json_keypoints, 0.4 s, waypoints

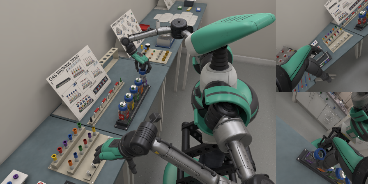R 427 -339 157, 0 2 -100, -100 7 0, 41, tips 15 18 124, 24 75 125, 6 75 125, -10 42 56, -22 42 51. L 378 433 298, -1 0 -100, -94 34 1, 96, tips 15 12 123, 21 -106 124, 4 -106 125, -13 -107 122, -28 -104 102. Base. Camera 231 828 908, 15 -77 -62, -98 -18 -2
{"right": {"points": [426.8, -340.4, 276.7, 458.0, -340.6, 156.8, 396.6, -336.6, 156.6], "thumb": [15.5, 18.5, 124.1], "index": [24.0, 75.0, 125.1], "middle": [5.9, 74.9, 125.1], "ring": [-10.4, 42.0, 56.0], "little": [-21.8, 41.6, 50.8]}, "left": {"points": [378.8, 433.2, 418.3, 323.2, 452.4, 298.7, 432.4, 413.1, 297.9], "thumb": [15.1, 12.0, 123.1], "index": [21.1, -105.7, 124.2], "middle": [4.0, -106.3, 125.3], "ring": [-12.5, -106.8, 121.6], "little": [-28.1, -104.4, 102.2]}, "base": [0.0, 0.0, 0.000]}

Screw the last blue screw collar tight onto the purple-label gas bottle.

{"right": {"points": [427.0, -340.8, 265.0, 450.7, -340.2, 145.1, 404.3, -337.2, 145.0], "thumb": [17.0, 38.5, 120.1], "index": [22.7, 64.4, 123.0], "middle": [5.9, 65.2, 121.9], "ring": [-10.6, 42.2, 55.8], "little": [-21.4, 41.6, 50.7]}, "left": {"points": [378.8, 433.2, 418.4, 323.2, 452.5, 298.8, 432.4, 413.2, 298.0]}, "base": [0.0, 0.1, 0.000]}
